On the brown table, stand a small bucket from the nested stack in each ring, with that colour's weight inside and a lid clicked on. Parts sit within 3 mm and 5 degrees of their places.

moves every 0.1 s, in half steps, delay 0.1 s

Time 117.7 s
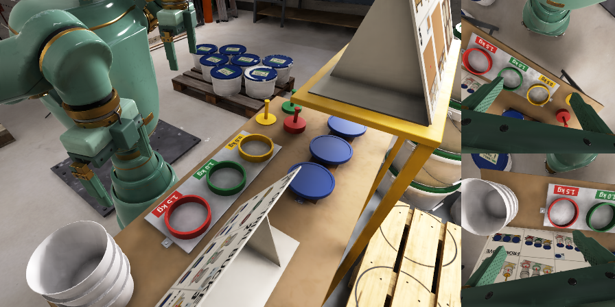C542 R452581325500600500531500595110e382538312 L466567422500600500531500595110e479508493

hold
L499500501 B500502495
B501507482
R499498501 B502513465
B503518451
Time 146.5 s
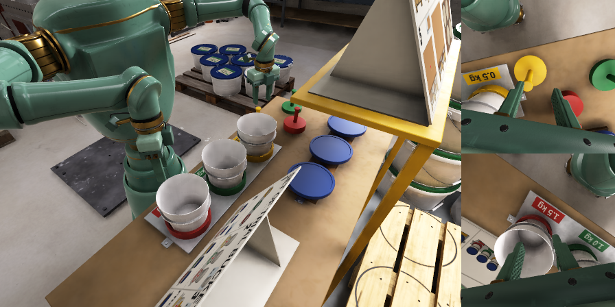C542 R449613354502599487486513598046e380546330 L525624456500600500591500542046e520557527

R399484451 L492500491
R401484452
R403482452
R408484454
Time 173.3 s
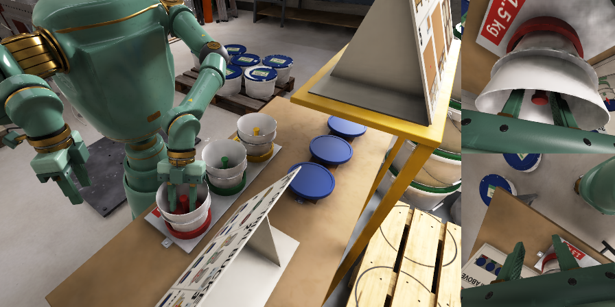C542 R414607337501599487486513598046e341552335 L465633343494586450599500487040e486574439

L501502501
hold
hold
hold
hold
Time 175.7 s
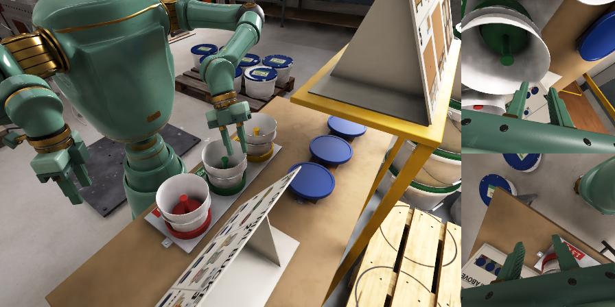C542 R414607336501599487486513598046e341552335 L506614379525583450591462483032e518555476

L587496575501504477500
L585496577501504477500
L582496577501502477500
L584496575501502477500e510498580
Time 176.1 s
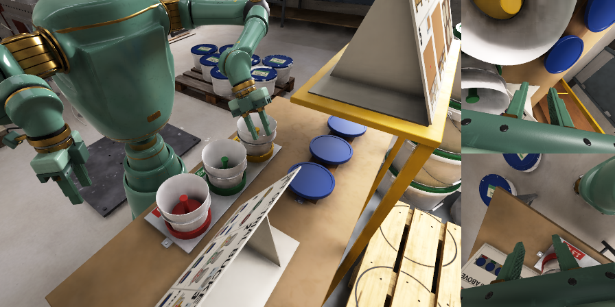C542 R414607336501599487486513598046e341552335 L525613396538577449583447480032e522555494

L584496575501502477500e504498577
L583500574501502477500
L581508575501502477500
L580516574501504477500
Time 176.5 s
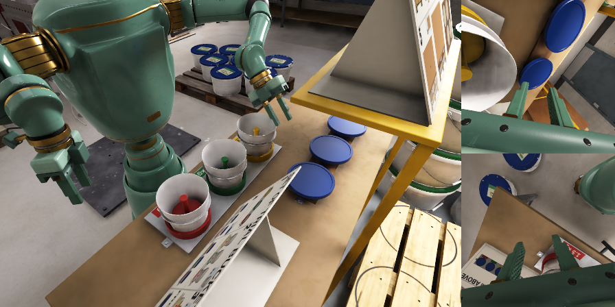C542 R414607336501599487486513598046e341552335 L543613412549571449572434479032e523556511

L580522574501504477500
L578530572501502477500
L577534571500502479500e486520556
L576536569500502479500e486520547
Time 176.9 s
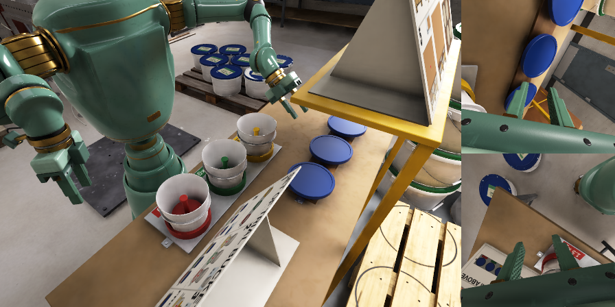C542 R414607337501599487486513598046e341552335 L560619427559562448560423476032e520561525

L576534569500502479500e485522543
L574536570500504479500e484526539
L574534570500504479500e486528529
L573534569500502479500e486532523
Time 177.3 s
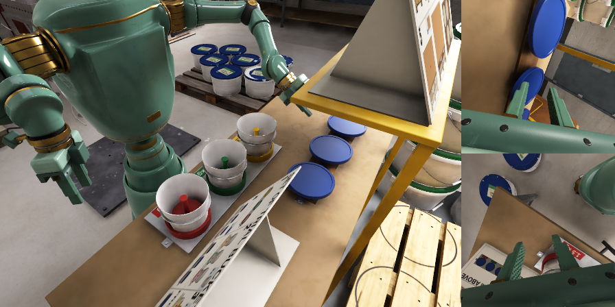C542 R414607336501599487486513598046e341552335 L577626442566552446546415475032e517567533

L567530563498502480500e488534516
L553524549499502484500
L532516533499500490500
L515506514
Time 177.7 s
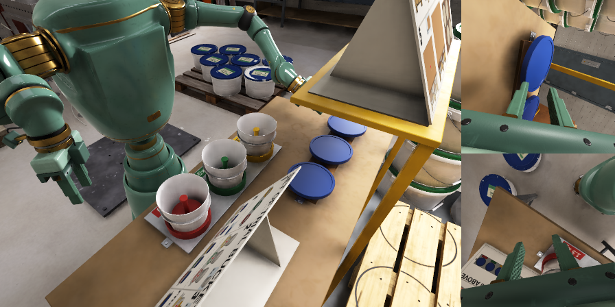C542 R414607337501599487486513598046e341552335 L590633454572543445535410474032e515573535

L504500504
hold
hold
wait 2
L500498497
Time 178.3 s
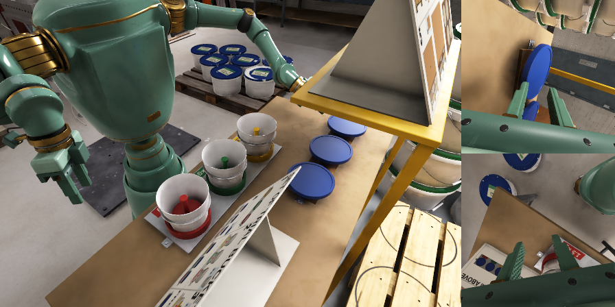C542 R414607336501599487486513598046e341552335 L591633455572542445534409475032e514573535

L502496496
hold
hold
L499500501
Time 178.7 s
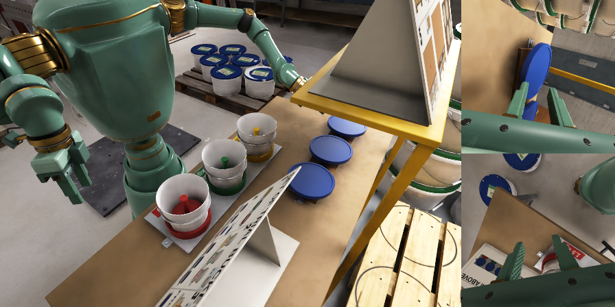C542 R414607336501599487486513598046e341552335 L591633455572542445534409475032e515573535

hold
L501506499
L504518496
L509532492
L513544488
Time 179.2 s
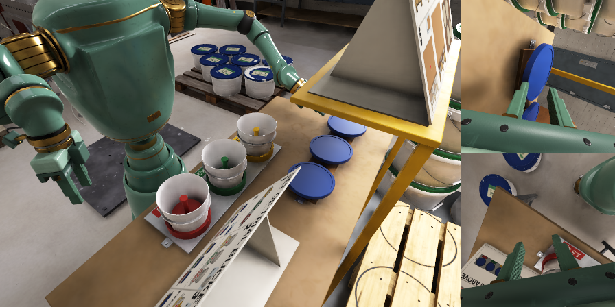C542 R414607337501599487486513598046e341552335 L592637454572542445534409475032e515576532

L516540485501500499500
L515526487
L512512489
hold
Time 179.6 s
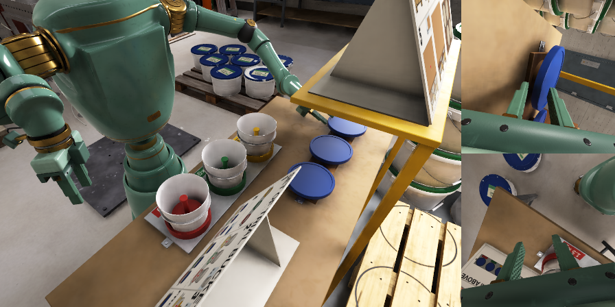C542 R414607336501599487486513598046e341552335 L596643451573542446534409475032e515582527

hold
hold
L500498503500500500468
hold
L500500500
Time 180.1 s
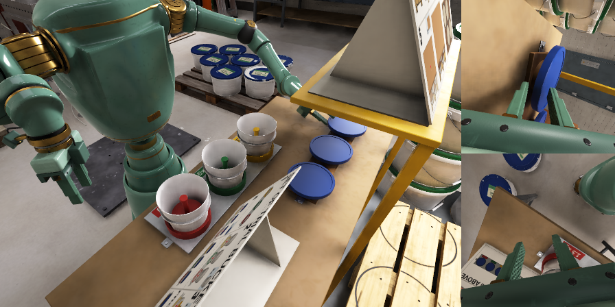C542 R414607336501599487486513598046e341552335 L596643451573542446534409475018e515581527

hold
hold
hold
hold
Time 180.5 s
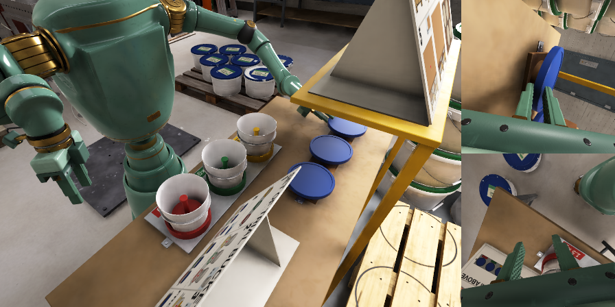C542 R414607337501599487486513598046e341552335 L596643451573541445533409475017e515582527

L500488500497500497500
L499468499492500491500
L494442497487502482500
L485424489481504476500
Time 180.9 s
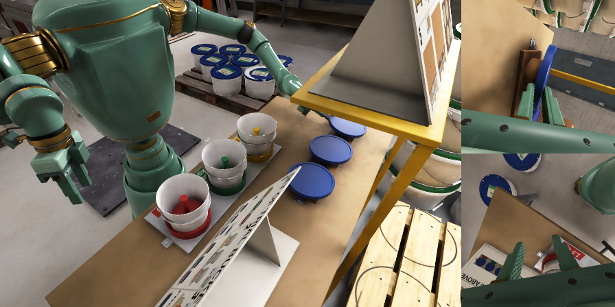C542 R414607336501599487486513598046e341552335 L596636450576532443526405480013e514583530

L459422472485506481500e493488531
L432430454492508491500e500476521
L417442443496510496500e502474514
L412448442499510499500
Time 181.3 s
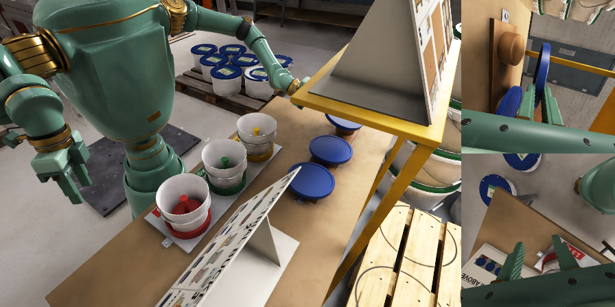C542 R414607336501599487486513598046e341552335 L583621442575521437516402486012e513579535

L412450442500510500500
L411450440500510500500
L410454439499512499500
L407460438497512500500
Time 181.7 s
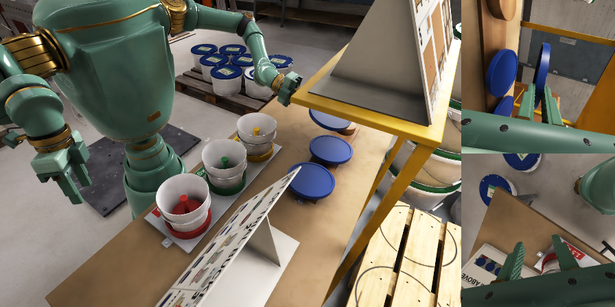C542 R414607336501599487486513598046e341552335 L564611429570521432515402485012e514577534

L406470437499510501500e512504468
L404478435500510500500e514508458
L403488434500512500500e511518452
L404496435500512500500e507528445
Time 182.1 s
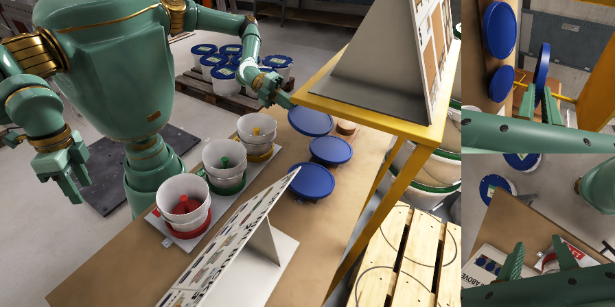C542 R414607336501599487486513598046e342552335 L544606416565521427514402484012e516579526

L403500437500512500500e505532439
L403498437500510500500e502534434
L400498437500510500500e497536428
L401498435499512499500e493536423
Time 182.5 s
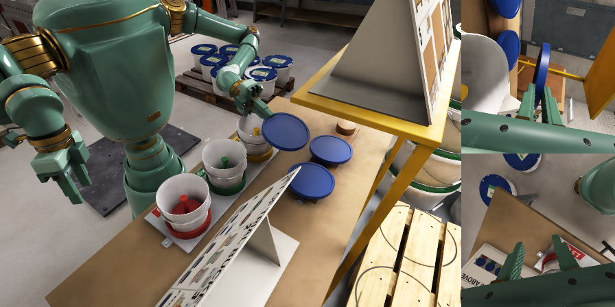C542 R414607336501599487486513598046e341552335 L523606402559521422513402483012e517587512

L403500437499512499500e487536420
L403500437500512500500e480534418
L401498438499512501500e475532418
L401498438499510501500e469532415
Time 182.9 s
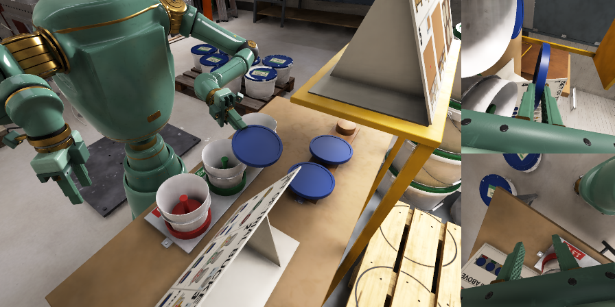C542 R414607336501599487486513598046e341552335 L502606388552521417511402482012e513594494

L401500438500510500500e463530415
L403500437500512500500e458526417
L401502438500512500500e453522421
L403504440500512500500e449518422
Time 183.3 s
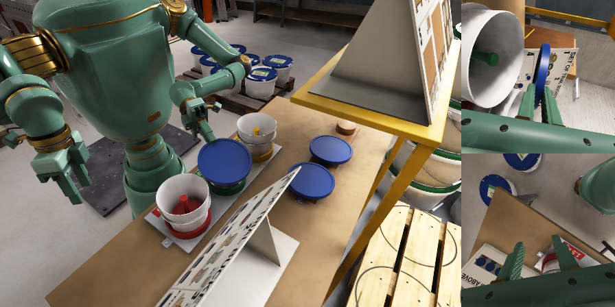C542 R414607336501599487486513598046e342552335 L481607374545521413510402481012e504600476

L404506441500512500500e446512425
L409506444500510500500e445508433
L430504458500508500500e457504450
L455502474500506500500e472500469
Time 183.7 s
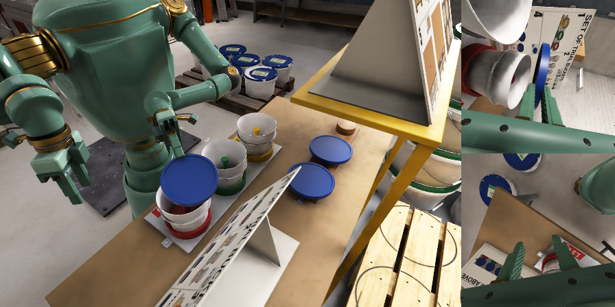C542 R414607336501599487486513598046e342552335 L462608362539521410508402481012e493602462

L481502488
L494500497
hold
hold
hold
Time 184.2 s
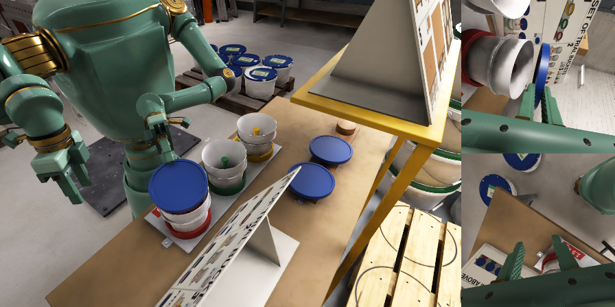C542 R414607336501599487486513598046e341552335 L460609361538521410508402480012e491602460

hold
L501500504
hold
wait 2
L503508497496500501500
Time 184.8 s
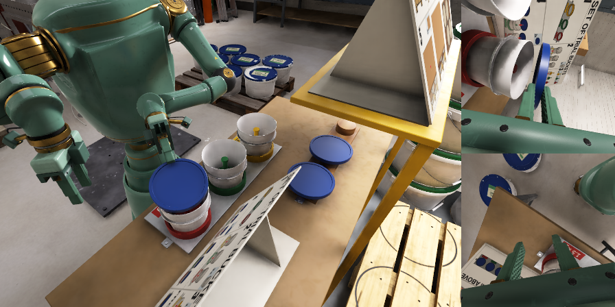C542 R414607336501599487486513598046e341552335 L460609361538521410508402481012e491602460

L507518493493500501500
L504526496493500501500
L501526501
L498518504
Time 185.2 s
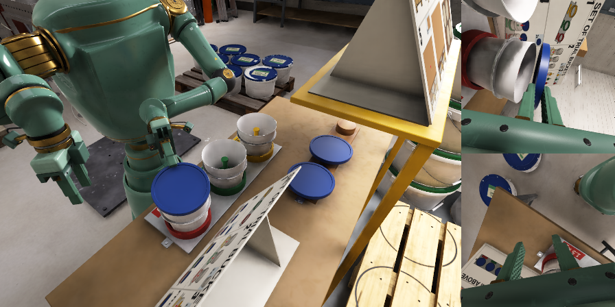C542 R414607336501599487486513598046e341552335 L461613360538518409509402485012e491604462

L497510506500500500510
L498504504500500500504
L500500503
L498496507
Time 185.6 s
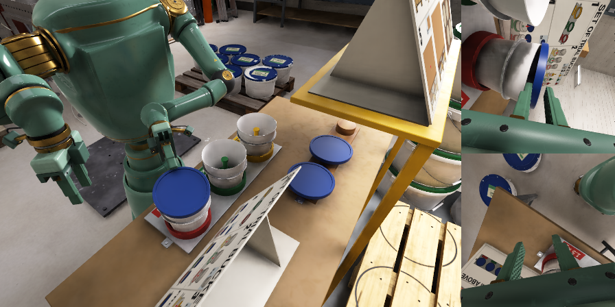C542 R414607336501599487486513598046e341552335 L461615361538517409509402485016e490605462

L495496510
L497504508
L498510504
L499516501
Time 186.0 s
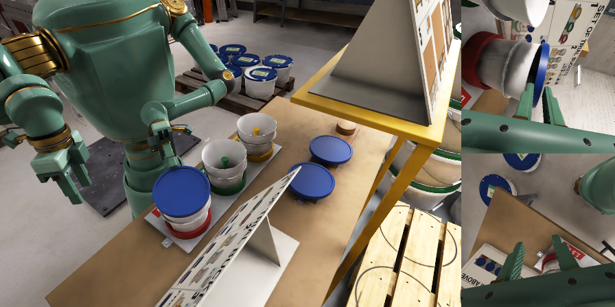C542 R414607336501599487486513598046e341552335 L460616362538518409509402485016e490606463

L499518501500500500508
L499518501
L500516500e500500497
hold
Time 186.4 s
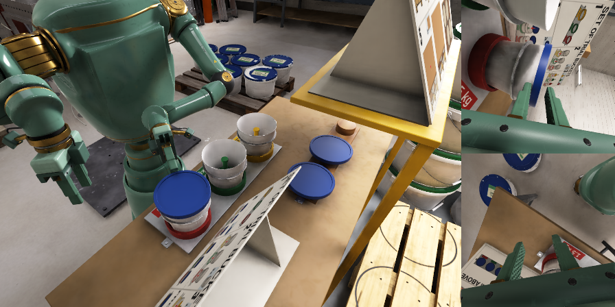C542 R414607336501599487486513598046e341552335 L460620362538518409509402485024e490607464

hold
L499498501
hold
hold
hold
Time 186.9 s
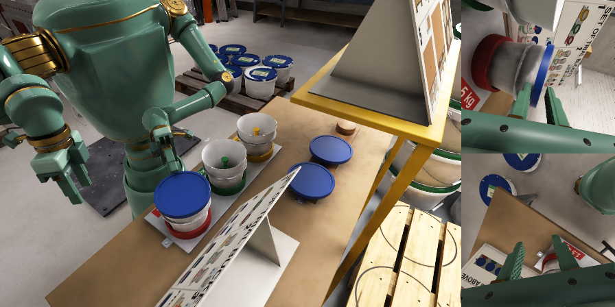C542 R414607336501599487486513598046e341552335 L460620362538518409509402485024e490606463

L495496512
L490486522500500500476
L497460508503500500500
L508440485507500502500
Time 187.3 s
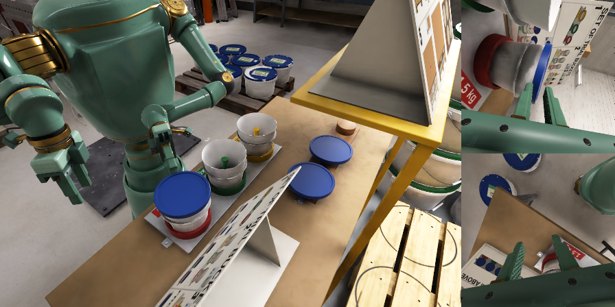C542 R414607337501599487486513598046e341552335 L459616365538518409509402484000e490607464

L523460447515500505500e506456459
L534496421522500507500e500446446
L535514423522500507500e493452450
L527518438518500505500e489464461
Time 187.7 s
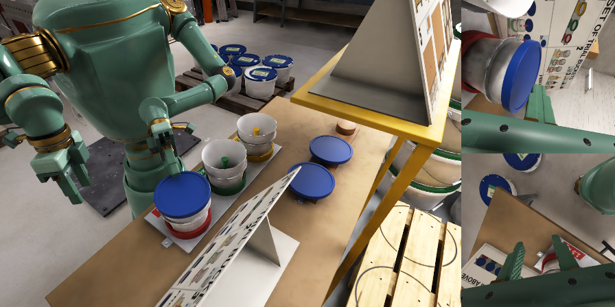C542 R414607336501599487486513598046e341552335 L465613351537532413513405471000e490597455

L516524464511500503500
L506530486
L503530497
L501528501
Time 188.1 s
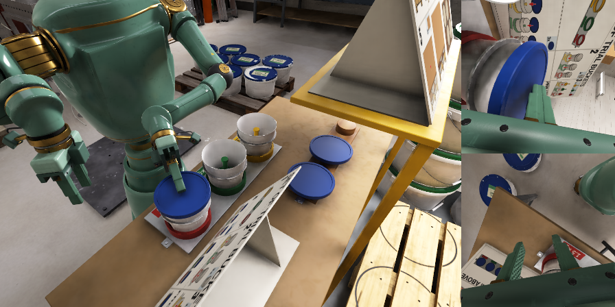C542 R414607337501599487486513598046e341552335 L467617346537536414514407467000e488595452

L501530501504500502500
hold
hold
hold
L500500500504500502500
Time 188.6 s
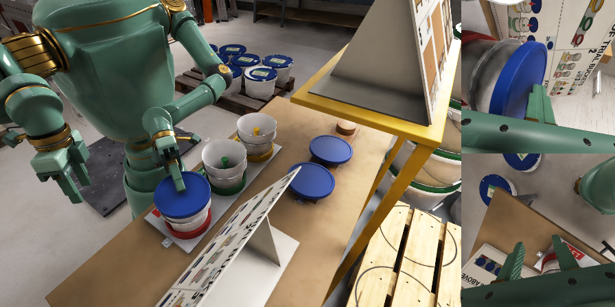C542 R413607337501599487486513598046e341552335 L467617346537534413514406469000e488596452

L506472503501500501500
L523448517500498500500e528480510
L541448536500496500532e541478525
L565470552501494501500e550488544
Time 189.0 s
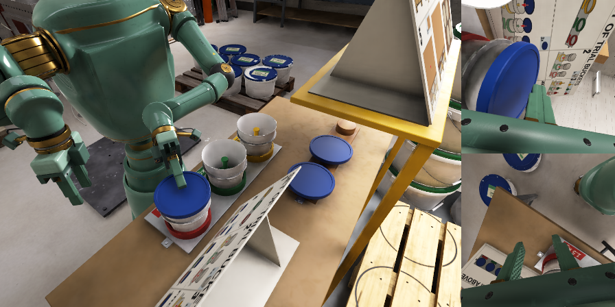C542 R414607336501599487486513598046e341552335 L470610348537534414514406469000e494593455

L582492561503492500500e555496561
L589500566503490500500e554498569
L588502568501490501500e551494572
L588502568501490501500
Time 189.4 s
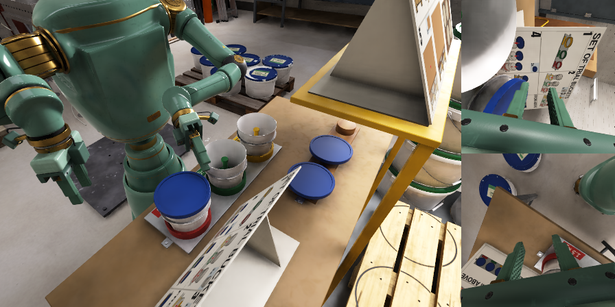C542 R414607336501599487486513598046e341552335 L487608361542536417516407468032e505592469

L590502567501492501500
L590502567503492500500
L588502568503490500500
L587502567501490501500e529476577
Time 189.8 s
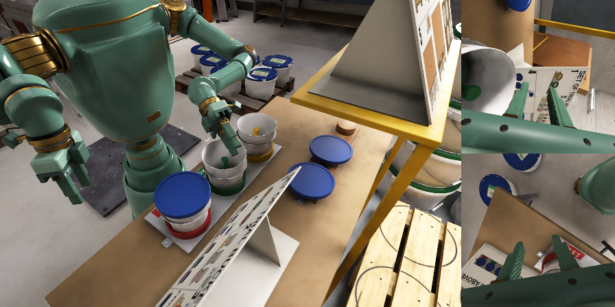C542 R414607336501599487486513598046e341552335 L506608376547537420519407468032e513590486

L587502567501490501500
L587502567501492501500
L586502568503492500500
L586500568503492500500
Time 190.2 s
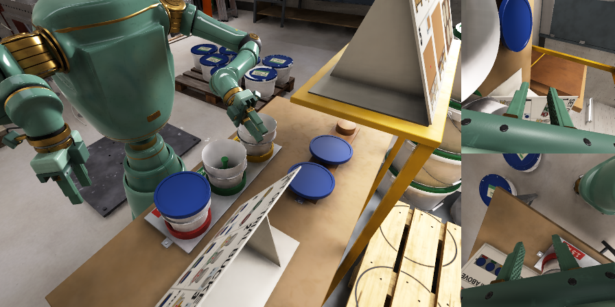C542 R414607336501599487486513598046e341552335 L525609390552538423522408469032e518584503

L586502568503490503500
L587504567501490501500e505470563
L587508567503492500500
L584512567503492500500
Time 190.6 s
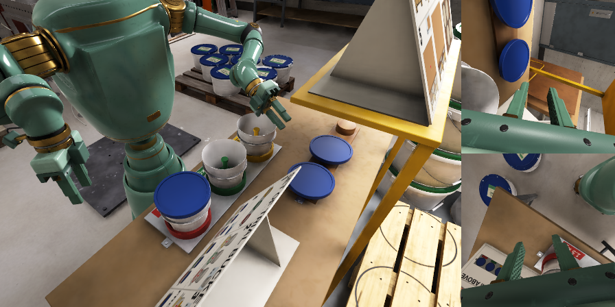C542 R414607336501599487486513598046e341552335 L543610404556540428525408469032e519578517

L583518565501492501500
L576538561501492501500
L567558553501492501500
L550576541501494501500
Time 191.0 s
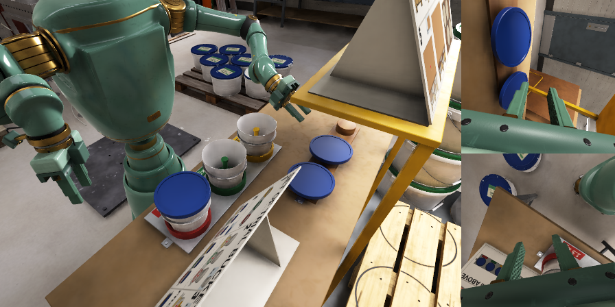C542 R414607337501599487486513598046e341552335 L561616418560542432528409469032e517578525

L535582530
L522566521501498499500
L512544513
L505520506
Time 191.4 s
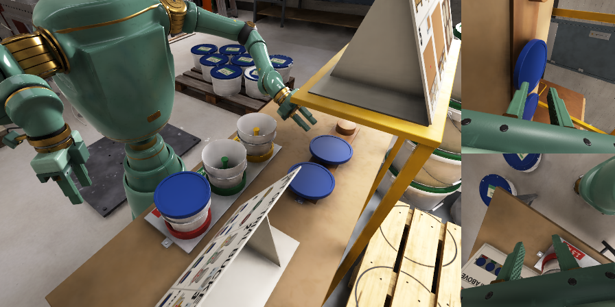C542 R414607336501599487486513598046e341552335 L568631423561542433528409469032e514585526

L500506503
hold
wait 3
L499498499
hold
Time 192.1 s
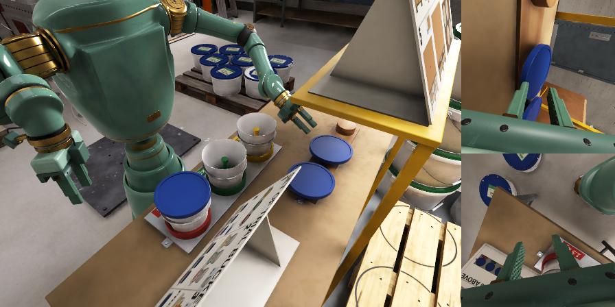C542 R414607336501599487486513598046e341552335 L568633424562542433528409469032e514585525

hold
hold
L502512496
L505528493
L509542489
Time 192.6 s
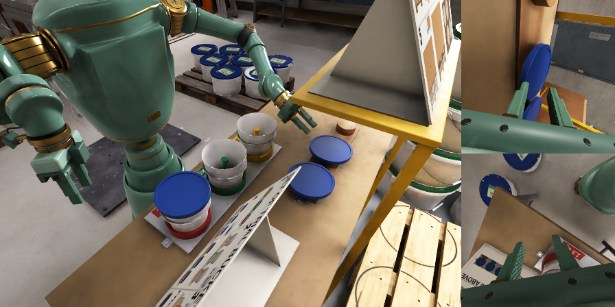C542 R414607337501599487486513598046e341552335 L569635423562542433528409469032e514587524

L512544486
L514532482e500516467
L512518484
L509506489
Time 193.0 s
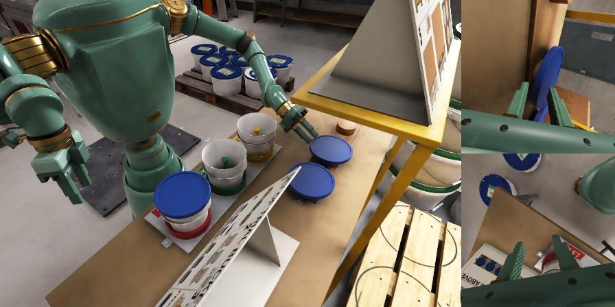C542 R414607336501599487486513598046e341552335 L572642420562542433528409469032e514591518

hold
hold
L499498501500500500468
hold
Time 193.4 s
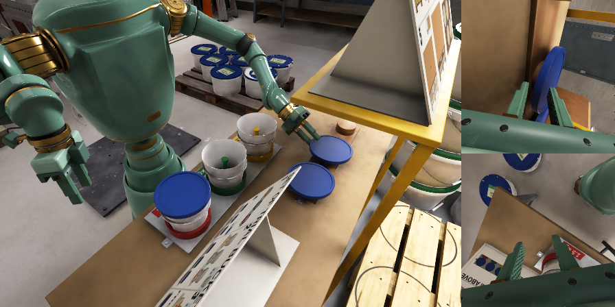C542 R414607337501599487486513598046e341552335 L572643419562542433528409469032e514591517

hold
hold
hold
hold
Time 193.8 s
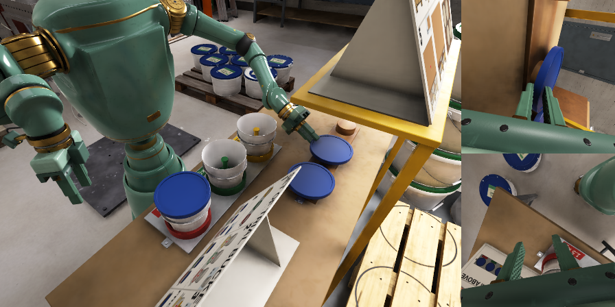C542 R414607337501599487486513598046e341552335 L572642419562541433528409470016e513592517

L499490501497500497500
L500472500492500494500
L499446499485500486500
L496424498481500482500
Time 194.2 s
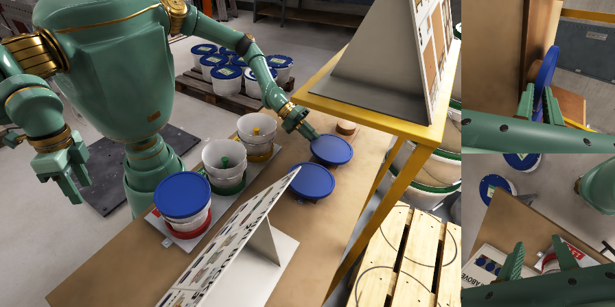C542 R414607337501599487486513598046e341552335 L572638419564535431524406474014e512593520

L483408496484502485500
L468398491489506491500
L454400488493510495500
L440412484496512498500
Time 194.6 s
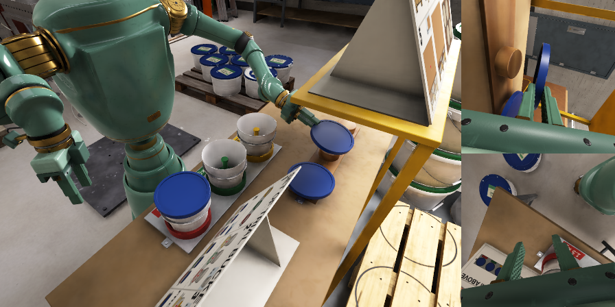C542 R414607336501599487486513598046e341552335 L567618417564522427515402483012e513589526

L423436478499514499500
L406458474500516500500e507478507
L397478472500520500500
L393492470500520500500
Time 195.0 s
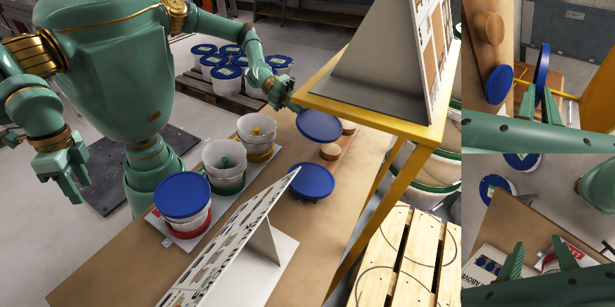C542 R414607336501599487486513598046e341552335 L550606413556521420512402483012e514584528

L391498469500520500500
L390498470500520500500
L391500472499520501500
L391500472499520501500
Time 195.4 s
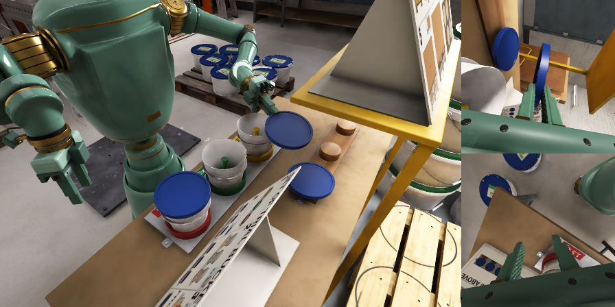C542 R414607336501599487486513598046e341552335 L526606406544522413510402481012e513588525

L391500472500520500500e500518470
L391500472500520500500
L395504473500520500500
L402508475500520500500
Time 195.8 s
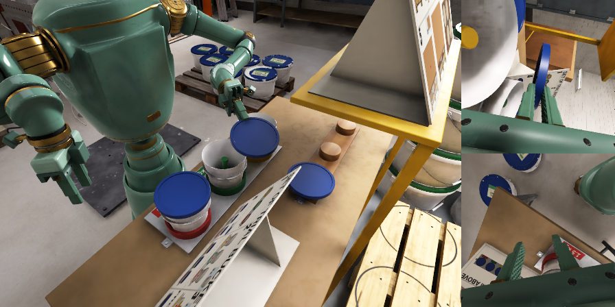C542 R414607336501599487486513598046e341552335 L503606400531521407507402480012e512593517

L426506481500514500500
L452506489500510500500
L478504496
hold
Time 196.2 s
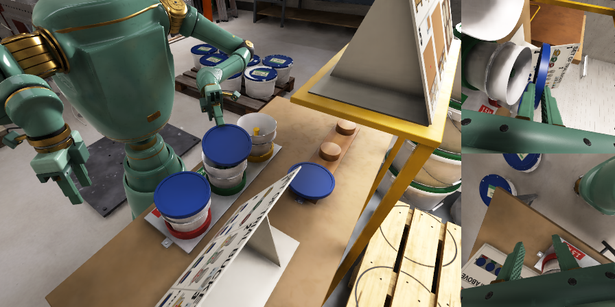C542 R414607336501599487486513598046e341552335 L489608397522522405505402479012e511597513

hold
hold
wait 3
L500500503
hold
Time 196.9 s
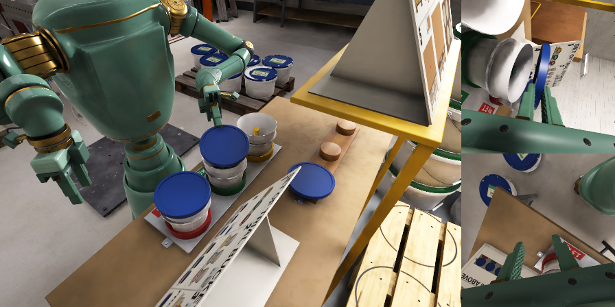C542 R414607336501599487486513598046e341552335 L489608397522522405505402479012e511597513

hold
hold
L497510497496500501500
L495522494493500501500
L494526497
